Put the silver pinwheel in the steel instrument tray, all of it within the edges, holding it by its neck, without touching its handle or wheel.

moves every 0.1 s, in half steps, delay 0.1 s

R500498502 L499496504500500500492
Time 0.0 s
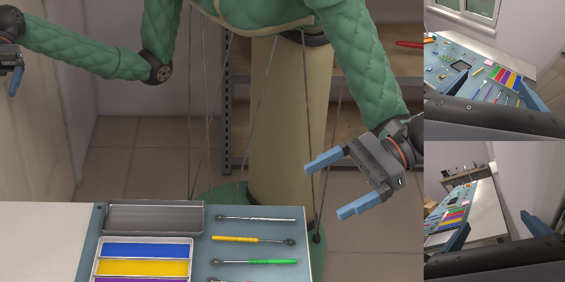C538 R366710556495530405400502506110e448765675 L541697459411532467465499594110e604754577

L495504517500502498500
L486514536501506492487
R501496504 L477526561502510488500
L468534578500514484487
L465538586501514482500
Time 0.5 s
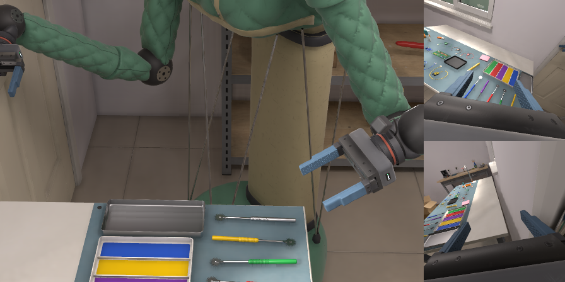C538 R366710556495530405400502506110e448765675 L536702470412539473471501596076e607753585

L462542589503516482486e517494551
L464546588503516482500e515494549
L465548584503516482487e517492545
L466550580503516482500e518490543
L464554579503516482487e516490541
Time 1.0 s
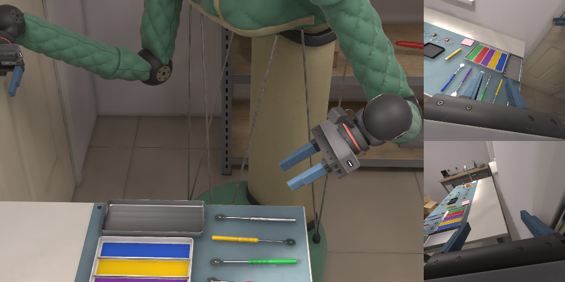C538 R366710556495530405400502506110e448765675 L526715491417554485484502599049e612751599

L466558576503516482500e514490539
L467564572503516482492
L466570566503516480500
L465576557503516480500
L469580546503514482500
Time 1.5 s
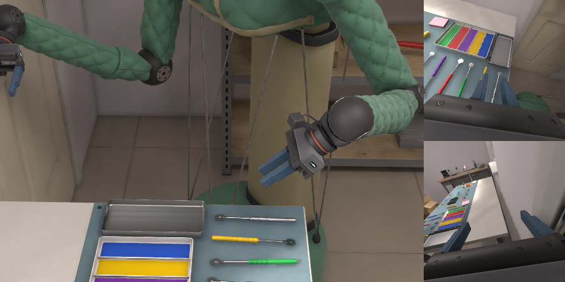C538 R366710556495530405400502506110e448765675 L517733509426567498498501600028e615748609

L472588538502514484500
L478576525502510488500
L481562515
L489534506
L495514503
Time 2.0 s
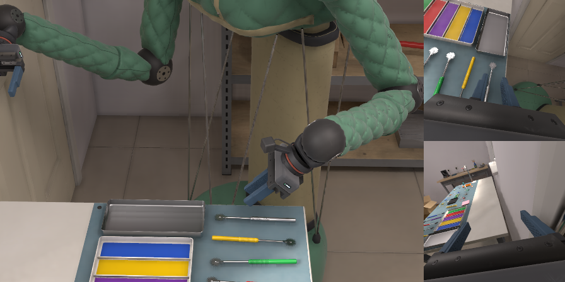C538 R366710556495530405400502506110e448765675 L511752514432573504506500600028e615748613

hold
hold
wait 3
L501492504
hold
hold
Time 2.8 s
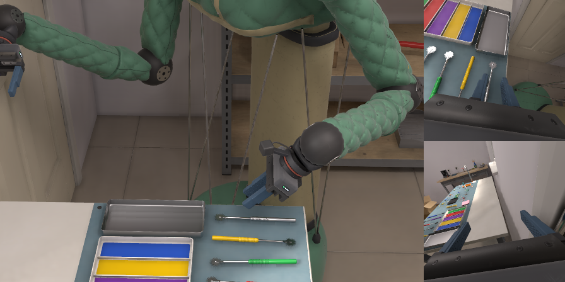C538 R366710556495530405400502506110e448765675 L511751514432573504506500600028e615748613

hold
L484510498
L470526495
L472538496
L482542497
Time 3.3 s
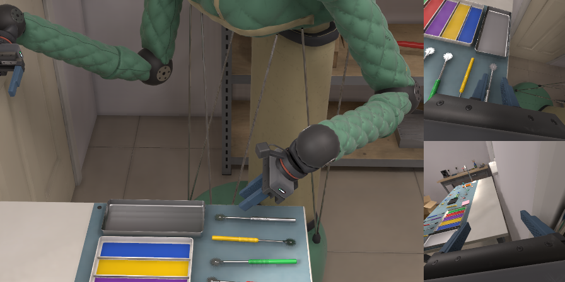C538 R366710556495530405400502506110e448765675 L508755513432573504506500600028e612750612

L492534501
L498522502
L502514502
L502506502
L500500502
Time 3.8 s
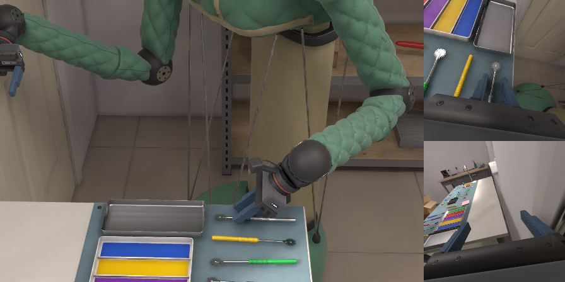C538 R367710556495530405400502506110e448765675 L506763513432573504506500600028e611751614

hold
L500498502500500500472
hold
hold
hold
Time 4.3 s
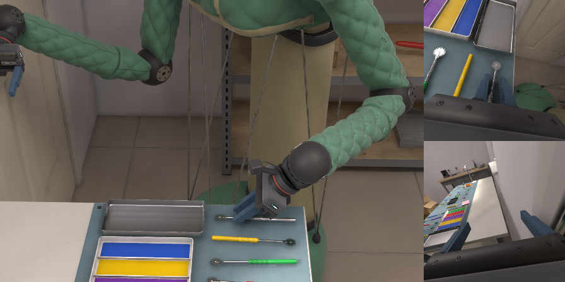C538 R366710556495530405400502506110e448765675 L506763513432573504505500600004e611751614

hold
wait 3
L500472502
L500450502
L500438502
L493436503e490508470
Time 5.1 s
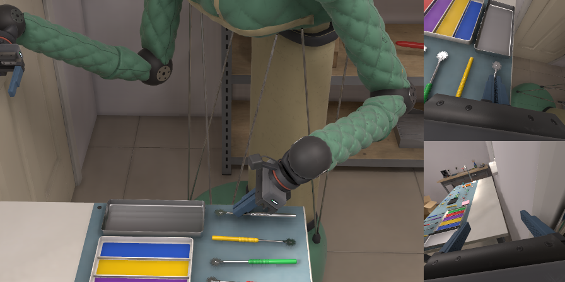C538 R366710556495530405400502506110e448765675 L506757513432573504505500600004e611751611

L465438501e472520457
L435444502e456528443
L413464501500498500500e443532439
L401482501e429534447
L399496501
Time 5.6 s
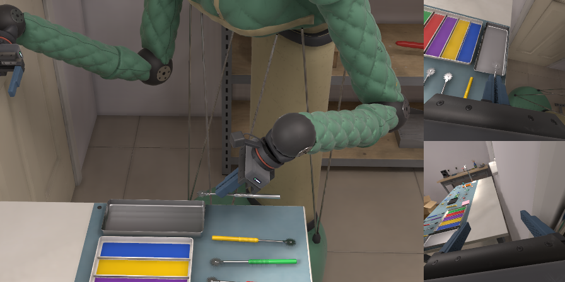C538 R366710556495530405400502506110e448765675 L491745513432573503505500600004e599757598

L399502501
L401508501500498500500
L399512501
L399516501
L407520500498498502500
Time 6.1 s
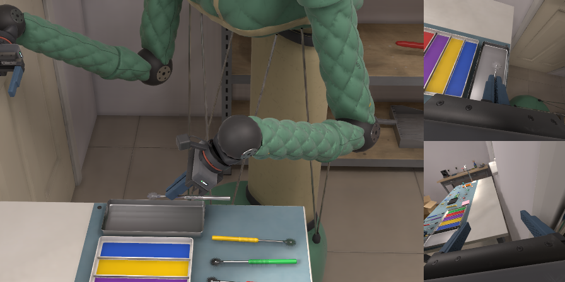C538 R366710556495530405400502506110e448765675 L464747512432573503504499600004e579764590

L427524501
L451524503
L479514503500500500500
hold
hold
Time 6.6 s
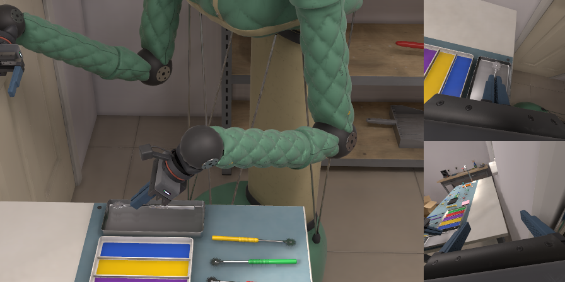C538 R366710556495530405400502506110e448765675 L450753512432573502503500600004e571766590

L500498502
hold
hold
L502510502
L504524501
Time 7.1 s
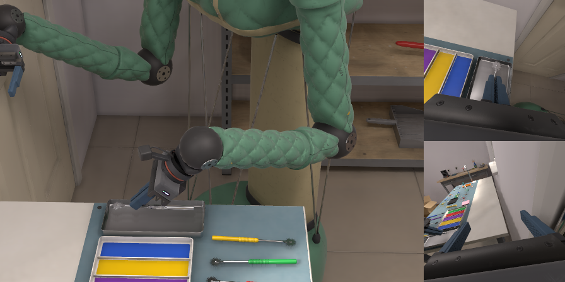C538 R366710556495530405400502506110e448765675 L450753512432573502503500600004e571766590

L504530501
L502528500
L500524502
L499518504
L501508504
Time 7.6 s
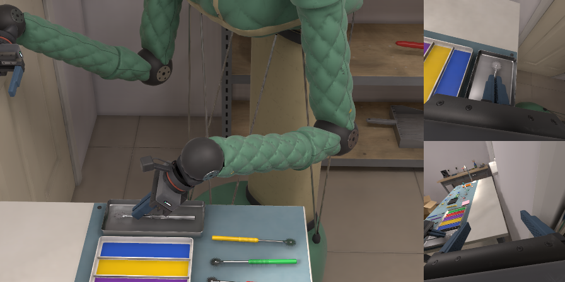C538 R366710556495530405400502506110e448765675 L451761512432573502503500600004e572766593

L502502502
hold
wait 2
L500496502500500500524
hold
hold
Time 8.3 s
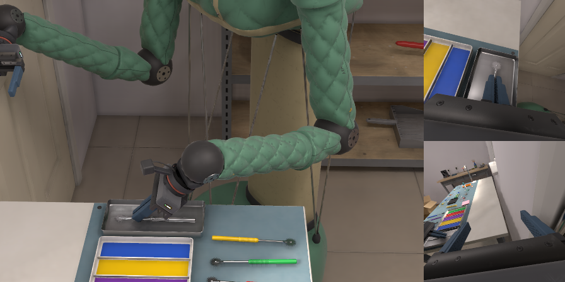C538 R366710556495530405400502506110e448765675 L451762512432573502503500600004e573766593

hold
hold
hold
L502486502e500500488
L502462502e495500479
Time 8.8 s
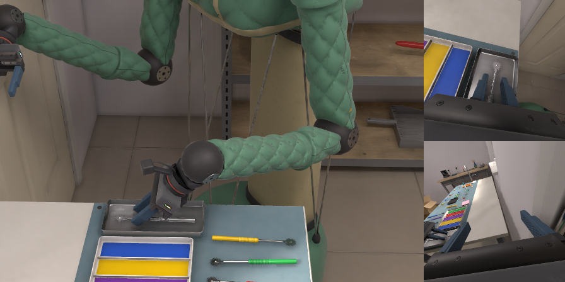C538 R366710556495530405400502506110e448765675 L451761512432573502503500600028e573766593

L506436503e488502472
L512416502e485502463
L518408501500500500540
L526404500500500500540
L528416502500500500540
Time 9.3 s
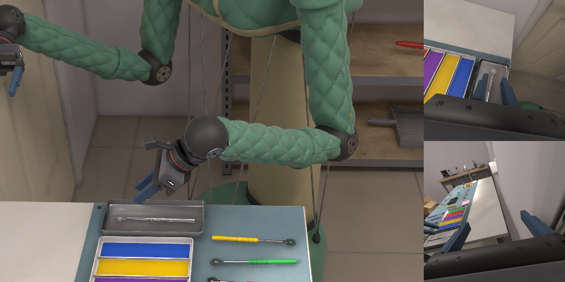C538 R366710556495530405400502506110e448765675 L455741511432573502503500600047e571766584

L524438502500500500540
L518458503500500500540
L508480503500500500523
L502494502
hold
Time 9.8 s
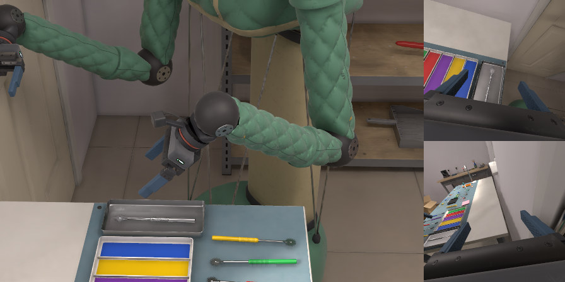C538 R366710556495530405400502506110e448765675 L458732511432573502503500600110e570765580

hold
hold
hold
hold
hold
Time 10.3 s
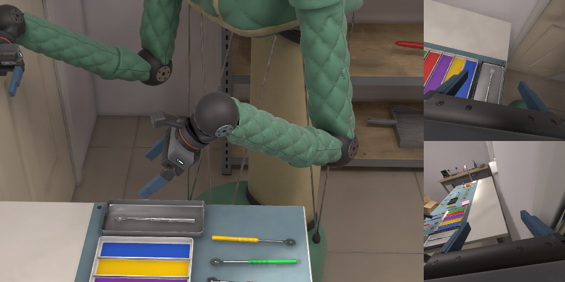C538 R366710556495530405400502506110e448765675 L458732511432573502503500600110e570765581

hold
hold
hold
hold
hold
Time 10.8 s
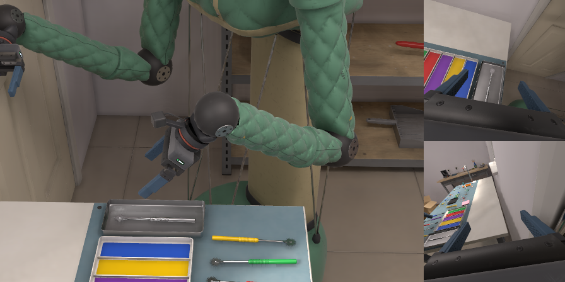C538 R366710556495530405400502506110e448765675 L458732511432573502503500600110e570765581

done
